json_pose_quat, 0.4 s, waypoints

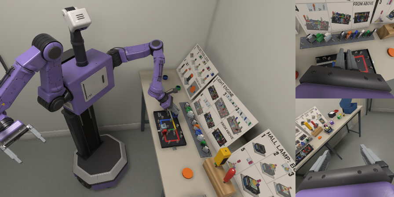R 245 -473 326, 87 2 -50, -4 -99 -11, 94. L 581 216 140, 66 27 -70, 38 -93 0, 11. Base. Camera 817 -581 1000, -36 63 -69, 85 53 5
{"right": {"position": [0.245, -0.473, 0.326], "rotation": [0.037, -0.864, 0.045, -0.499], "gripper": 0.094}, "left": {"position": [0.581, 0.216, 0.140], "rotation": [0.073, -0.905, -0.178, -0.379], "gripper": 0.011}, "base": [0.000, 0.000, 0.000]}

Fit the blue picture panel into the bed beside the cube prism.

{"right": {"position": [0.245, -0.474, 0.326]}, "left": {"position": [0.530, 0.162, 0.118], "rotation": [0.129, -0.868, -0.311, -0.365], "gripper": 0.000}}
